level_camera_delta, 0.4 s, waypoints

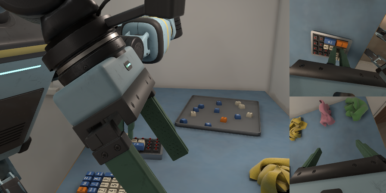R 26 153 261, 56 83 -9, -15 -1 -99, 110. L -45 315 731, 0 100 0, -99 0 10, 11. Base. Camera 363, 0 28 96, 100 -1 0

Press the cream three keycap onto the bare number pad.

R500500500 L500502500500500500489 B500500500
